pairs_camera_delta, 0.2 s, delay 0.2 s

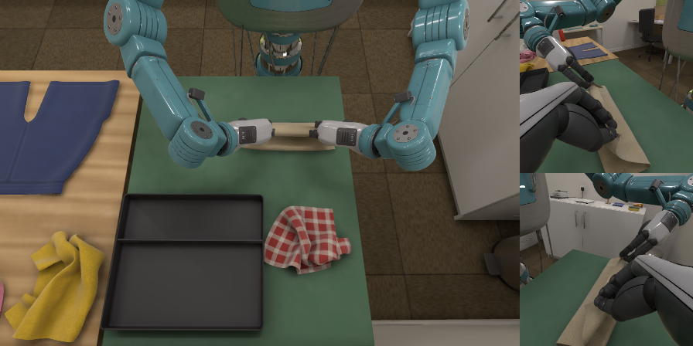R -12 -110 714, 0 -22 97, 100 0 0, 0, tips 13 49 121, 21 47 123, 4 56 125. L 156 -107 715, -1 -23 97, 100 1 2, 0, tips 15 -45 122, 21 -55 125, 4 -54 125. Base. Camera 699, 1 -38 -93

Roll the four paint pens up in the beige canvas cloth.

R: position x=-4 y=+33 z=+7 rotation rx=+4.7 ry=-0.3 rz=+0.1 thumb thumb_x=+3 thumb_y=-2 thumb_z=+0 index index_x=-1 index_y=+3 index_z=+0 middle middle_x=+0 middle_y=-1 middle_z=-2 | L: position x=+3 y=+32 z=+7 rotation rx=+4.7 ry=+0.6 rz=-0.4 thumb thumb_x=+2 thumb_y=+0 thumb_z=+0 index index_x=+0 index_y=+4 index_z=-2 middle middle_x=+0 middle_y=-1 middle_z=-2 | base forward=+0 left=+0 turn_left=+0.0
